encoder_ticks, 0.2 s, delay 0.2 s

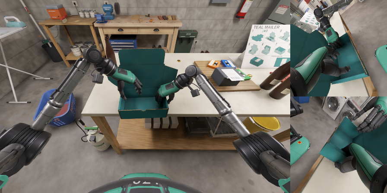R joints 36 26 -29 90 71 -90 -59, 465 -102 921, -1 0 -100, -3 100 0, 5, tips 15 38 123, 21 57 125, 4 58 124, -12 63 121, -27 59 109. L joints 42 29 -31 104 70 -90 -33, 456 76 1015, 0 0 -100, -21 98 0, 54, tips 39 -23 125, 22 -94 125, 4 -89 128, -12 -84 122, -28 -83 109. Torso joints 329. Base. Head 0 45. Camera 102 0 1384, 67 0 -74, 0 -100 0
2459,2345,1715,3069,2861,1025,1373,5,15,38,123,21,57,125,4,58,124,-12,63,121,-27,59,109,2521,2381,1699,3234,2848,1028,1677,54,39,-23,125,22,-94,125,4,-89,128,-12,-84,122,-28,-83,109,329,0,0,2048,2049,2561

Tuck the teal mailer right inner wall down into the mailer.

2459,2345,1715,3067,2860,1025,1371,0,15,46,120,20,52,123,4,53,121,-12,63,121,-28,60,109,2521,2381,1699,3233,2848,1028,1677,24,57,-104,74,26,-139,102,5,-146,109,-17,-143,99,-39,-119,89,329,0,0,2048,2049,2560
